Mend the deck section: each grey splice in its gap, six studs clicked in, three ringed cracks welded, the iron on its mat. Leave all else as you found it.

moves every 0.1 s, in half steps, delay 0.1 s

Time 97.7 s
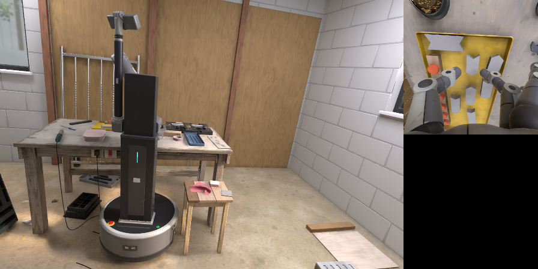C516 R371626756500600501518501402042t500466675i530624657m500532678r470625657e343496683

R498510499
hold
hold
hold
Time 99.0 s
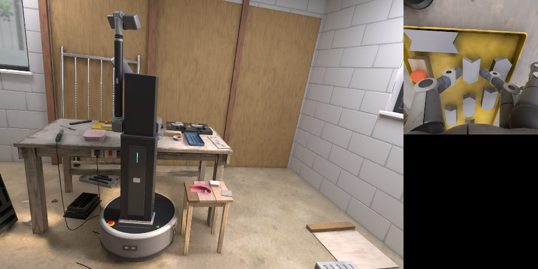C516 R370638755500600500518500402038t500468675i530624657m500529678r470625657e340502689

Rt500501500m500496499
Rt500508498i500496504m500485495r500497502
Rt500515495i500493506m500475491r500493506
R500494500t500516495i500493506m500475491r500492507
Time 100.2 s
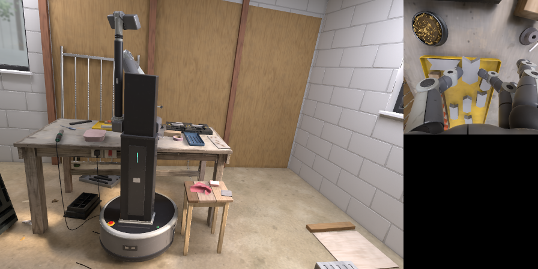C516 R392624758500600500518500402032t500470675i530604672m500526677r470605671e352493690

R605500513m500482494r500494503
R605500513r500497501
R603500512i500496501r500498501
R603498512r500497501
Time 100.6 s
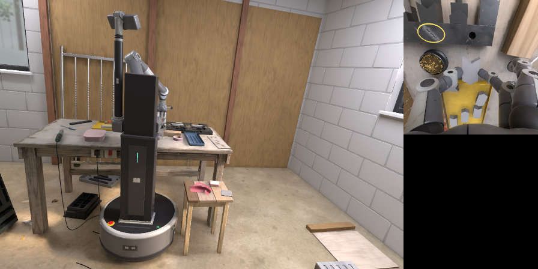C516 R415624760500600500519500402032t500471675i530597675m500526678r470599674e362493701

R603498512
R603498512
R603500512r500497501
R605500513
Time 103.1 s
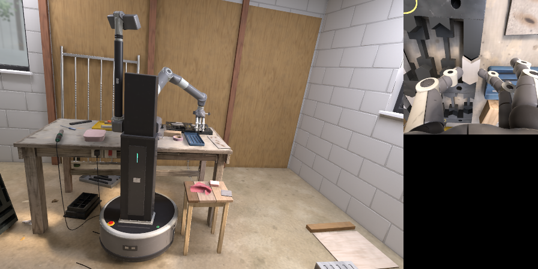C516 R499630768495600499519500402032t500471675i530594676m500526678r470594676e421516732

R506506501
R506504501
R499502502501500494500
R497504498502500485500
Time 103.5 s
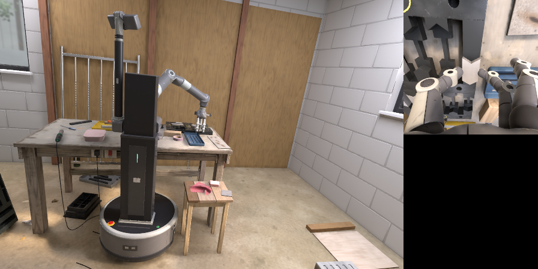C516 R500631769490599498519500402032t500471675i530594676m500526678r470594676e427519733

R496508500502500485500
R496512500502500489500
R498516499501500494500
R498514499
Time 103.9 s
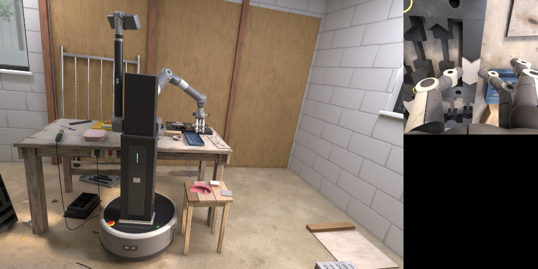C516 R499634768499600500519500402032t500471675i530594676m500526678r470594676e421518733

R498508499501500498500
hold
hold
hold
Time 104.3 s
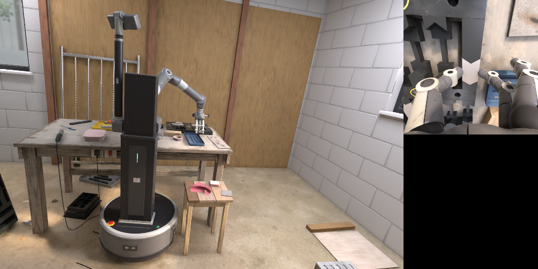C516 R499635768500600500519500402033t500470675i530594676m500526678r470594676e420518734

Rt500509497m500486496
Rt500503499m500495499
Rt500499500m500501500
Rt500498500m500502500
R500498500t500497500m500503500
R498492499
R496464500t500498500i500504498m500503500r500504498
R488438497t500497500i500514493m500504500r500514493
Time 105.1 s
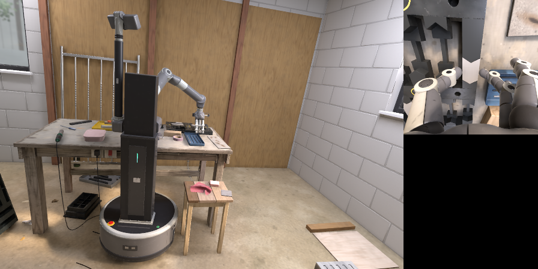C516 R499634768500600500519500402039t500467675i530594676m500530678r470594676e420518733

R453446488500502500500t500497500i500517491m500504500r500520489
R418474480500504500500t500497500i500521488m500503500r500520488
R401492477i500514491r500516489
R400496476497504501500i500513490m500501500r500511491
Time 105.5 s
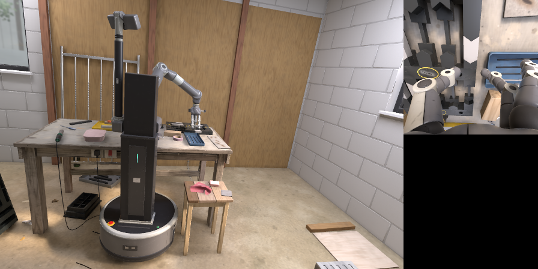C516 R487624765501600501517501402046t500464676i530615665m500534678r470615665e410508729

R401500474497504501500r500507494
R398500475
R398500475499504502500i500503497r500505496
R401500474i500505496
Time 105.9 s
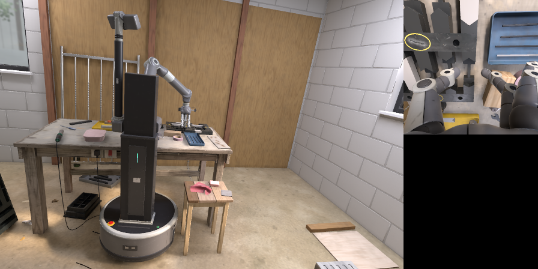C516 R464624760501600501515501401047t500464676i530620662m500534678r470621660e394500722

R400500476497504501500r500503497
R400500476497504501500i500505496
R398500475499504502500i500505496
R401500474i500503497
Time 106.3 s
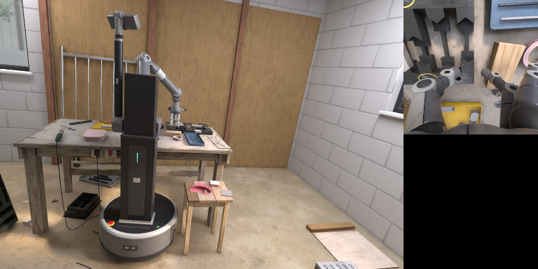C516 R442624755501600500512500401047t500464676i530623659m500534678r470625657e379494712

R401500474500502500500
R400500476498504499500i500502498
R400500476497504501500
R400500476499504502500
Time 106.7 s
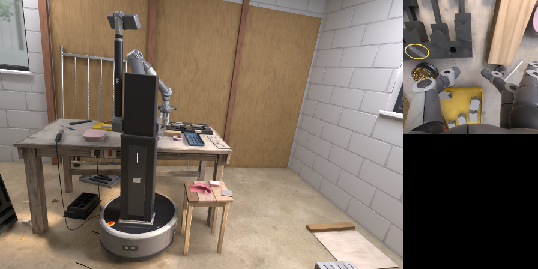C516 R419624749501600500509500400047t500464676i530622659m500534678r470625657e366490699

R401500474
R401500474499502502500
R400500476499504502500
R401500477
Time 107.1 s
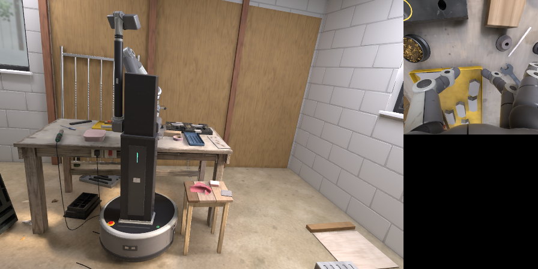C516 R397624744500600500506500400047t500464676i530623659m500534678r470625657e356488686

R402502476499502502500
R407506476499504502500
R433526483
R461542490
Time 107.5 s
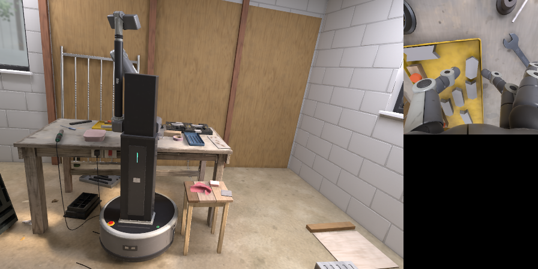C516 R376625739500600500503500400047t500464676i530623659m500534678r470625657e346490673

R486530496
R498508499
hold
R502500501500500500500
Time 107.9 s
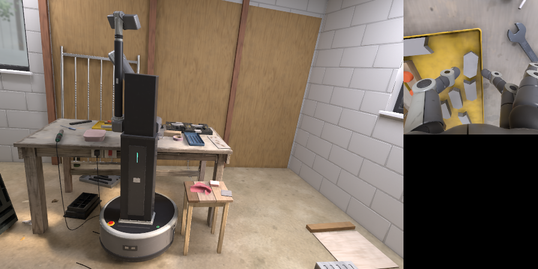C516 R373630738500600500503500400047t500464676i530623659m500534678r470625657e343493674

hold
R500500500
hold
hold
R499516513
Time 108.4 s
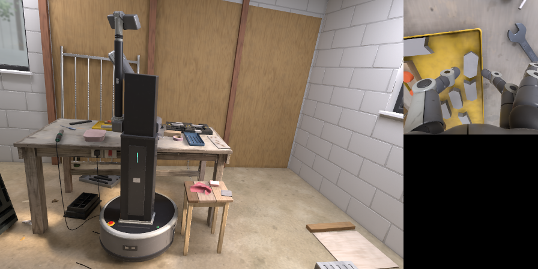C516 R373630738500600500503500400047t500464676i530623659m500534678r470625657e342493674

R499532525
R499530521
R500516507
R500504512
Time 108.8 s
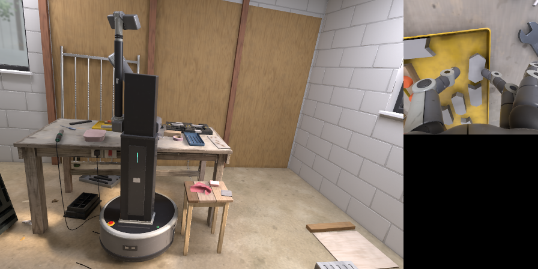C516 R373636742500600499503499400047t500464676i530623659m500534678r470625657e340497679

R500502526
R499502532
R500502531
R498498518
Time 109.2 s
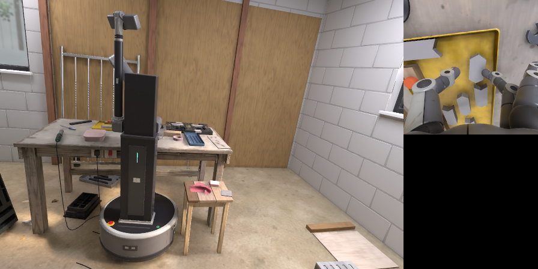C516 R373636747500600499503499400048t500464676i530623659m500535678r470625657e340499683

R501494503
R502494482
R502500471
R500512481
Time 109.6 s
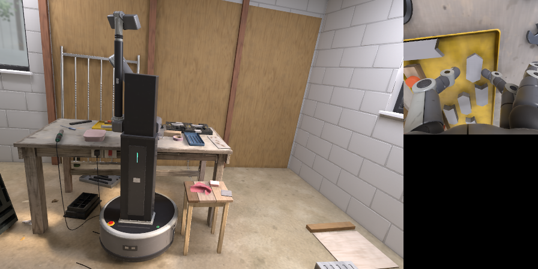C516 R373635746500600500503500400048t500464676i530623659m500535678r470625657e340499683

R501520494t500504500i500502498m500496500
R502518501m500495500
R500510500t500504500m500495500
Rt500504500m500495500
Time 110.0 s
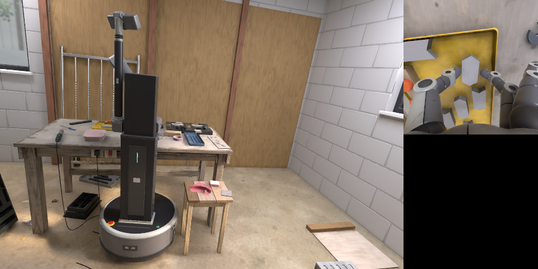C516 R373639745500600500503500400041t500466675i530622659m500531678r470625657e339500683

Rt500504500m500495500
R500500500t500504500
Rt500502500m500495499r500499501
R500494500t500509498i500499500m500485495r500494505
R502462501t500515495i500495504m500475491r500493506
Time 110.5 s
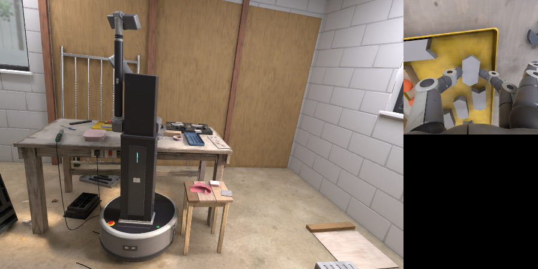C516 R373639745500600500503500400035t500469676i530622659m500528678r470625657e339500683

R507430504t500516495i500492506r500493506
R532432520500498500500t500516495i500494505r500492506
R562452540500496500500t500514496i500496503m500479493r500492506
R582476555498496499500i500498501m500480493r500492506
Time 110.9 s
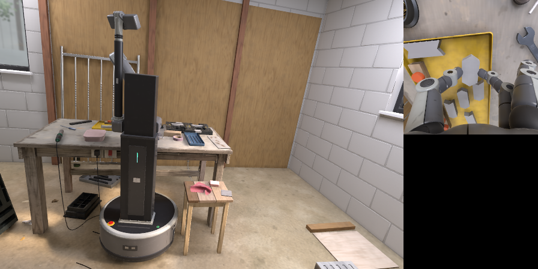C516 R376627746500600501504501400032t500470675i530611668m500526678r470617663e343494679

R591490558498494499500t500513497i500498501m500481494r500492505
R593498559500494500500t500512497i500498501m500482494r500492505
R593500559502494501500i500495503r500492505
R594500557500494500500t500511497i500494503m500483495r500492505
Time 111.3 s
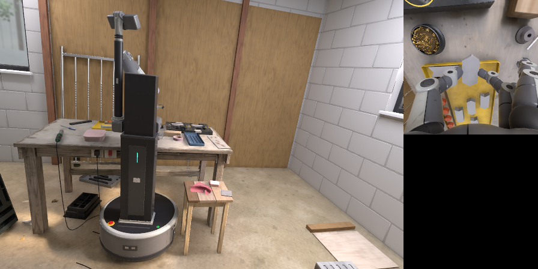C516 R395624759500600500508500400032t500470676i530608670m500526678r470607670e352495694

R591498558500496500500m500484495
R591498558503496499500t500510497i500496502r500497502
R594498557503494499500i500495502m500485495r500499500
R591498558500494500500i500495503
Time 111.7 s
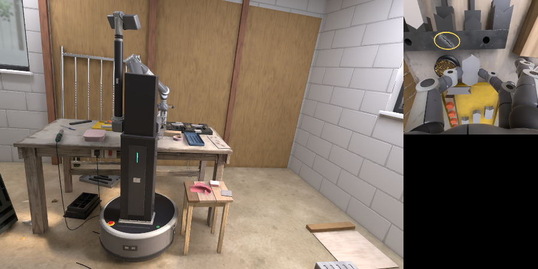C516 R416624772500600499512499401033t500470676i530602673m500526678r470600675e363500710

R593498559500494500500i500495502
R593500559503494499500t500509497i500496502r500498501
R588502556503496499500r500497501
R567518543503496499500i500498501
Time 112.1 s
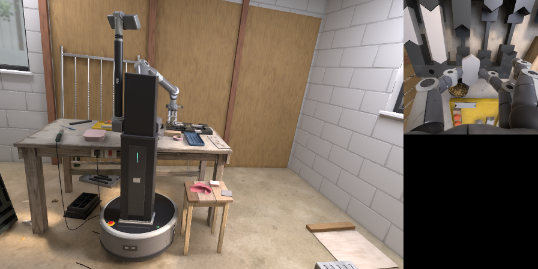C516 R437624784500600499517499401033t500470676i530596676m500526678r470599675e376507723

R543536529
R520528513t500510497i500499500r500498501
hold
Rt500511497m500484495
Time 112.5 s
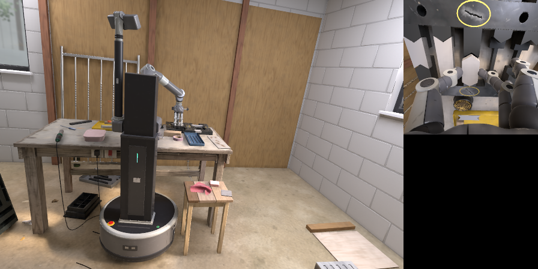C516 R448629791500600499519499402033t500470675i530594677m500526678r470596676e385514731

hold
hold
hold
hold
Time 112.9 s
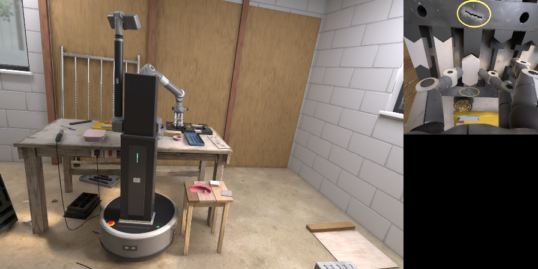C516 R447629791500600500519500402033t500470675i530594676m500526678r470594677e384514731

hold
R498502499500500504500
R499506497499500509500
R504508498497500512500
R505508499495500516500
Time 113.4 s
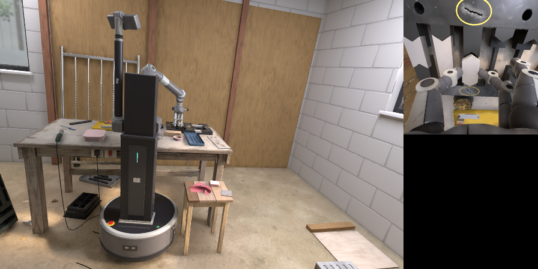C516 R447630791496600500519500402033t500470675i530594676m500526678r470594677e386514731

R505504503
R506502501
R500504500501500494500
R497506498503500488500
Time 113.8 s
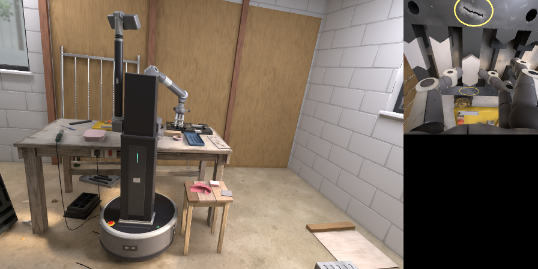C516 R448631791491600498519500402033t500470675i530594676m500526678r470594677e392515733

R496510500503500488500
R496512500504500490500
R498514499501500494500
R497514498
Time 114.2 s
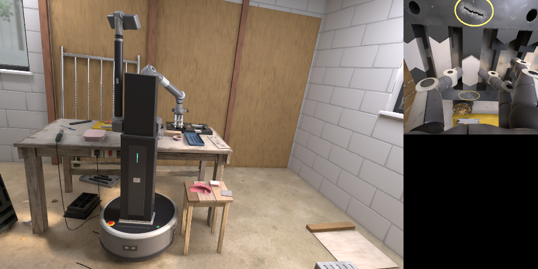C516 R447634791499600500519500402033t500470675i530594676m500526678r470594677e386515732

R498510499
hold
hold
Rt500508498m500488497
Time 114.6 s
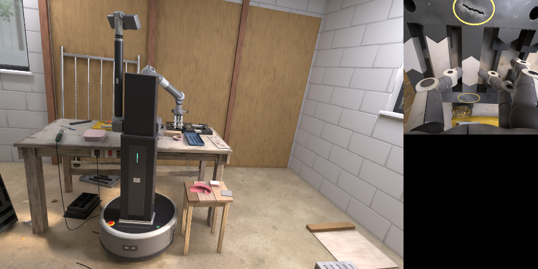C516 R447635791499600500519500402033t500470676i530594676m500526678r470594677e385517733

Rt500503499m500496499
Rt500499500m500501500
R500498500t500498500m500502500
Rt500497500m500503500
R500492500501500498500t500497500m500503500
R497462498
R486436496t500497500i500511494m500504500r500511494
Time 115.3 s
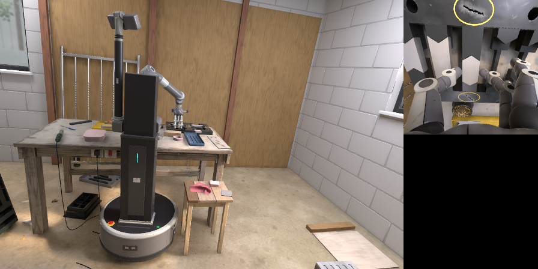C516 R447634791500600500519500402040t500467676i530594676m500530678r470594677e385516732

R453446488t500497500i500517491m500504500r500517491
R418476480i500517491r500517490
R400494476i500519487r500516489
R396498474i500514490r500514489
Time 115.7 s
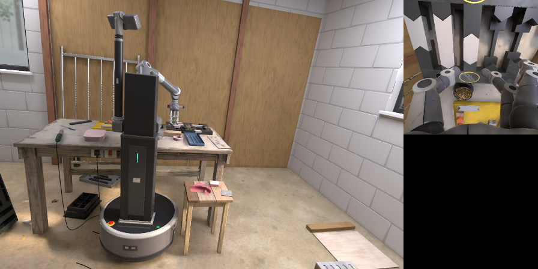C516 R434624788500600501519501402047t500464676i530610668m500534678r470610668e377508725

R399500473i500511491r500512491
R398500475i500506495
R398500475r500504497
R398500475
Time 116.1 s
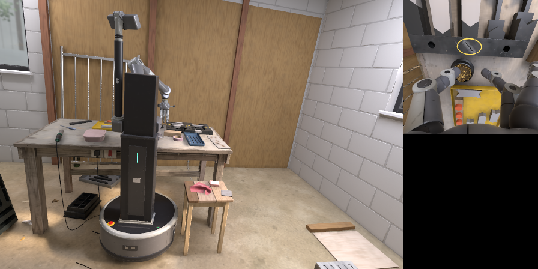C516 R412624782500600501519501402047t500464676i530623658m500534678r470624657e364504715

R400500476i500501499
R398500475497502501500
R398500475
R399500473
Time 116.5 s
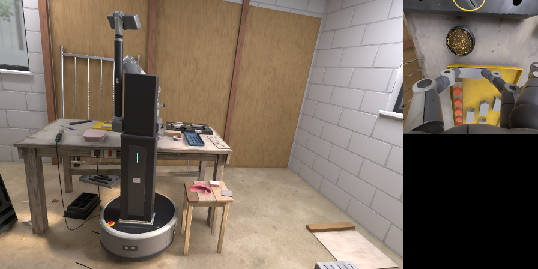C516 R389624777500600500518500402047t500464676i530624657m500534678r470625657e352502704

R399500473
R398500475
R400500476500500500500
R400498476
